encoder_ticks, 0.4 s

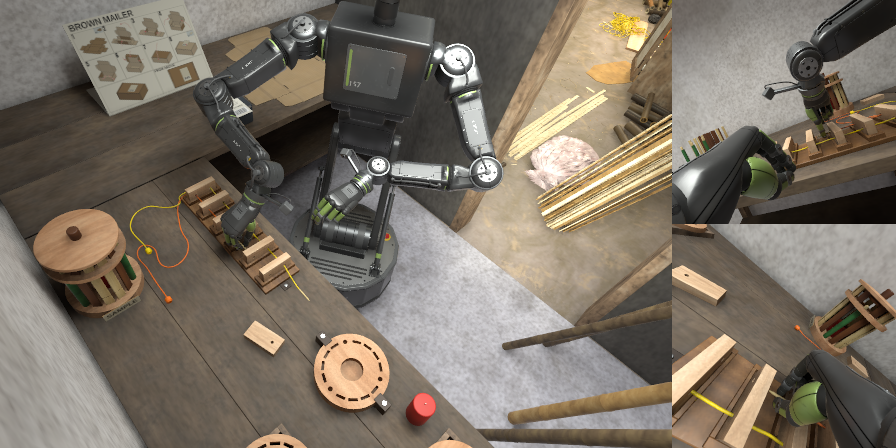R joints 66 41 -82 92 34 -82 92, 565 -246 41, 0 0 -100, 81 -58 0, 0, tips 15 37 124, 16 55 125, 6 43 73, -10 40 65, -21 39 58. L joints 53 30 -93 115 156 52 -79, 448 -65 78, 41 -49 -77, -76 28 -58, 0, tips 16 -41 124, 24 -50 125, 6 -50 125, -10 -41 60, -22 -40 55. Torso joints 457. Base. Camera 1202 59 1001, -63 -6 -77, -20 97 9
2799,2512,1118,3098,2439,1111,3092,0,15,37,124,16,55,125,6,43,73,-10,40,65,-21,39,58,2647,2393,988,3353,3825,2634,1145,0,16,-41,124,24,-50,125,6,-50,125,-10,-41,60,-22,-40,55,457,0,0,2048

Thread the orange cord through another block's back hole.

2811,2495,1108,3083,2444,1119,3104,0,16,39,124,16,54,125,6,43,73,-10,40,65,-21,39,58,2647,2393,988,3353,3825,2634,1145,0,16,-43,122,23,-49,125,6,-49,124,-10,-41,60,-21,-40,55,457,0,0,2048
